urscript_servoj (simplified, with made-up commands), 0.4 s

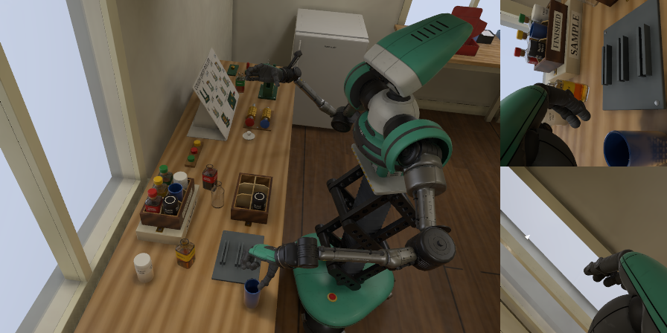R joints -1 25 31 128 -79 46 -147, 437 -260 385, 31 95 10, 89 -33 31, 96, tips 15 -12 123, 21 106 124, 4 106 125, -13 107 122, -28 104 102. L joints 26 70 -17 89 95 -56 -76, 540 436 133, 42 20 -88, -43 90 0, 60, tips 15 -9 125, 24 -84 126, 7 -84 126, -10 -40 66, -22 -39 60. Torso joints 299. Base. Camera 662 1021 1061, -11 -75 -66, -99 11 5
right: servoj([-0.0248, 0.4302, 0.5382, 2.2379, -1.3722, 0.7960, -2.5715])
right: rq_move(0)
right: set_thumb([0.015, -0.012, 0.123])
right: set_index([0.021, 0.106, 0.124])
right: set_middle([0.004, 0.106, 0.125])
right: set_ring([-0.013, 0.107, 0.122])
right: set_little([-0.028, 0.104, 0.102])
left: servoj([0.4458, 1.2228, -0.2884, 1.5447, 1.6635, -0.9836, -1.3313])
left: rq_move(96)
left: set_thumb([0.015, -0.009, 0.125])
left: set_index([0.024, -0.084, 0.126])
left: set_middle([0.007, -0.084, 0.126])
left: set_ring([-0.010, -0.040, 0.066])
left: set_little([-0.022, -0.039, 0.060])
set_torso([0.299])
set_base([0.000, 0.000, 0.0000])

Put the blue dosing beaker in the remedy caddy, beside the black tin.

left: servoj([0.4427, 1.2133, -0.2937, 1.5202, 1.6571, -0.9799, -1.3471])
left: rq_move(94)
left: set_thumb([0.016, -0.009, 0.125])
left: set_ring([-0.010, -0.040, 0.065])
left: set_little([-0.021, -0.039, 0.060])
